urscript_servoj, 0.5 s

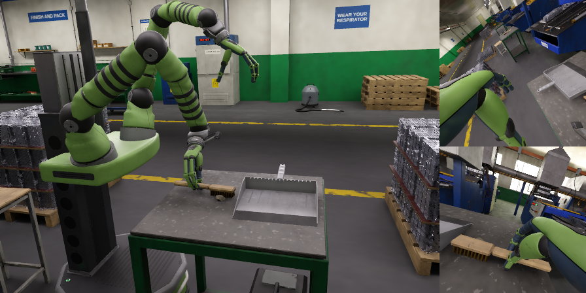R joints -12 51 11 120 104 -89 11, 513 -225 26, 25 -37 -89, -18 -92 34, 18, tips 14 27 147, 21 60 144, 6 60 144. L joints -35 18 -1 96 -46 51 53, 596 32 366, 0 0 -100, -100 0 0, 118, tips 15 27 141, 23 -110 144, 6 -110 144. Torso joints 430. Camera 890 -1231 485, -27 92 -29, 96 27 -4
servoj([-0.2150, 0.8894, 0.1838, 2.1006, 1.8110, -1.5587, 0.1933]) # right
rq_move(215) # right
set_thumb([0.014, 0.027, 0.147]) # right
set_index([0.021, 0.060, 0.144]) # right
set_middle([0.006, 0.060, 0.144]) # right
servoj([-0.6069, 0.3176, -0.0092, 1.6824, -0.8051, 0.8951, 0.9214]) # left
rq_move(0) # left
set_thumb([0.015, 0.027, 0.141]) # left
set_index([0.023, -0.110, 0.144]) # left
set_middle([0.006, -0.110, 0.144]) # left
set_torso([0.430])

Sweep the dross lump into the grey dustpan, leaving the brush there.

servoj([-0.1090, 0.7567, 0.0859, 2.2973, 1.5401, -1.4305, 0.1799]) # right
rq_move(248) # right
set_thumb([0.019, 0.066, 0.141]) # right
set_index([0.019, 0.034, 0.132]) # right
set_middle([0.005, 0.044, 0.137]) # right
